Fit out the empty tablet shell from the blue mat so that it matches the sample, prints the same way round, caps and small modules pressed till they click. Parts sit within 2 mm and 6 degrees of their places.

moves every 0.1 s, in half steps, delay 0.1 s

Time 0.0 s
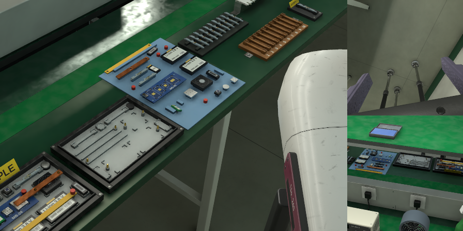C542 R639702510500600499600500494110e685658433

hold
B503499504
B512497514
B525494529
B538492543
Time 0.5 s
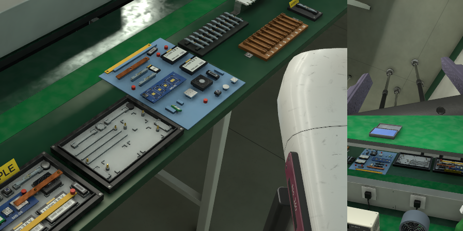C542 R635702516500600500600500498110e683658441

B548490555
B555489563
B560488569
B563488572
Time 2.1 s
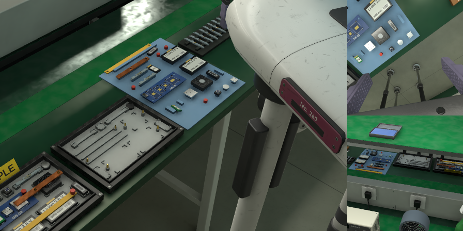C542 R561702575500600499590500544110e638658530

hold
R476514497500516500500
R452530496500532500500
R429546496500546500500
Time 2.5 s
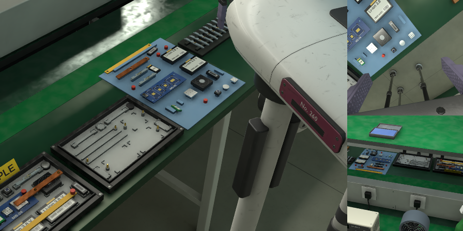C542 R556705575500600499594500533110e636658533

R417558495500556500500
R413566495500560500500
R413570495502562500500
R415570495502562502500
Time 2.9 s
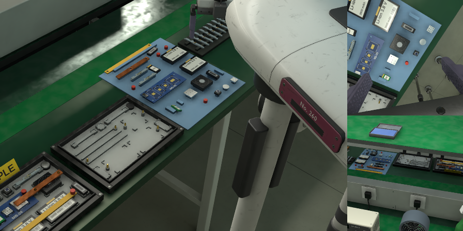C542 R539719574501600499600499492110e624658543

R417570495502562502500
R421570496500560502500
R425568495500556500500
R438556495500548500500
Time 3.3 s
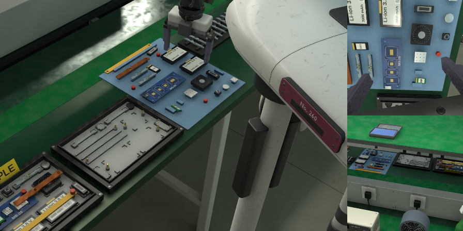C542 R522734573501600499587499450110e609661552

R452542496502536502500
R474524499502520502500
hold
R500500500
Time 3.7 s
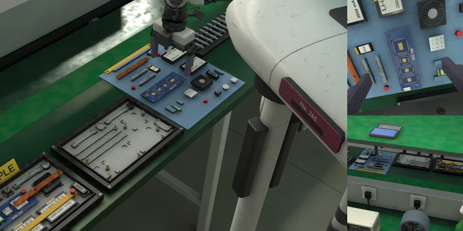C542 R515740572500600500577500436110e603664555

R500498500500500500500
R500500500
R498502500500500500460
R491516492500500500460
R482530486500498500460
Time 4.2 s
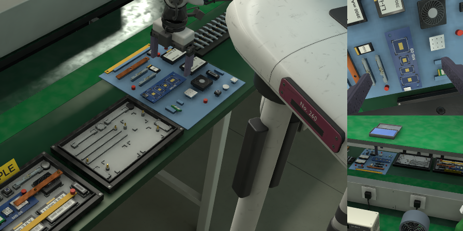C542 R515740572500600500577500436110e602664556

R482538488
R487536491
R495534497500500500462
R496532497
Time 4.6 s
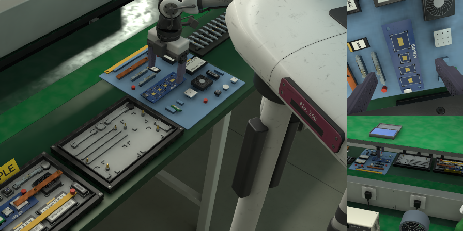C542 R512748570500600500578500437077e599668558

R498530500
R500528500
R502522500
R502518500
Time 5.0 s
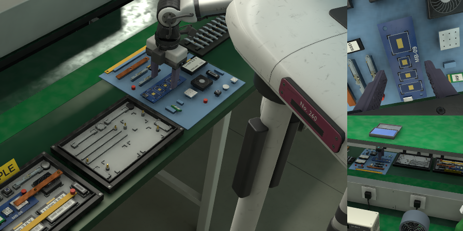C542 R512754569500600500578500437061e599671558

R500516502
R500514502
R500510500
R500508500
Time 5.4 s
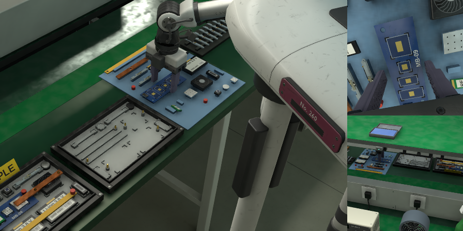C542 R512757570500600500578500437061e598673558

hold
hold
hold
R500500500500500500494
hold
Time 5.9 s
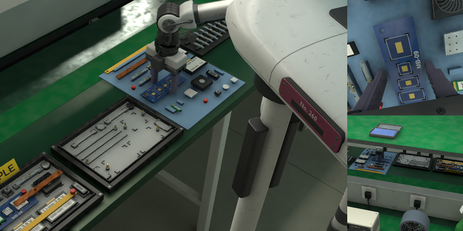C542 R512758569500600500578500437061e598673559

hold
R500500500500500500494
hold
R500500500500500500494
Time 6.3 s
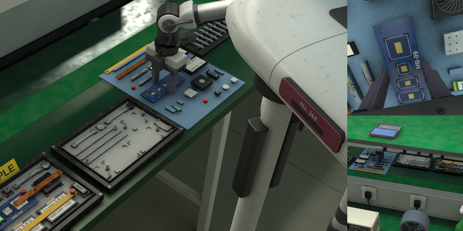C542 R512758569500600500578500437051e598673559

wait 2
R500490500
R500474500
R493460486
R479456463
R461464439
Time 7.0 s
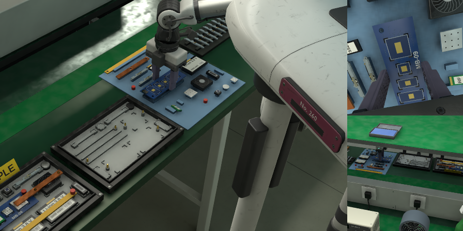C542 R511752568500600500577500437051e598669558

R447476418
R439488406
R438496402
R438502402
